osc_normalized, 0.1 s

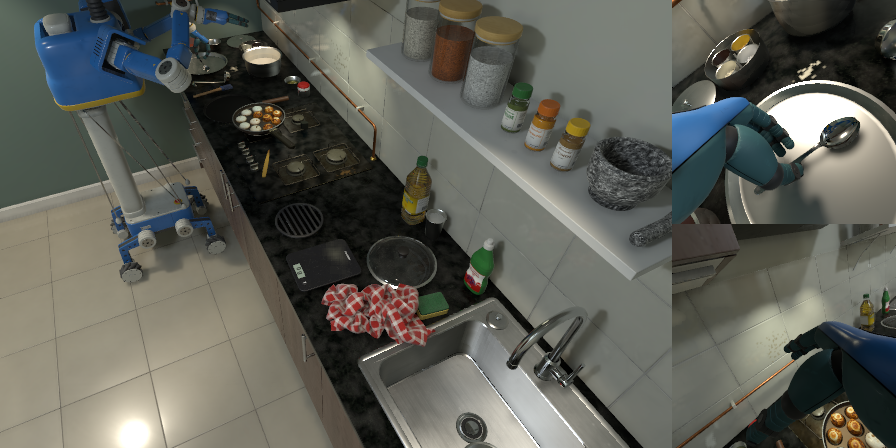R 556 -243 1344, 77 39 -49, 50 -86 10, 96, tips 15 -12 123, 21 106 124, 4 106 125. L 484 342 954, -26 -18 -95, -96 1 26, 21, tips 15 -29 124, 21 -65 125, 4 -65 125. Base. Camera 75 -2161 2105, 31 63 -71, 90 -44 1

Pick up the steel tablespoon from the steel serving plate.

[0.000, 0.000, 0.000, 0.000, 0.000, 0.000, -1.00, 0.000, 0.000, 0.000, 0.000, 0.000, 0.000, 0.000, 0.000, 0.000, 0.003, -0.003, -0.034, 0.029, 0.059, -0.008, 0.56, 0.000, 0.000, 0.000, 0.000, 0.000, 0.000, 0.000, 0.000, 0.000, 0.000, 0.000, 0.000]
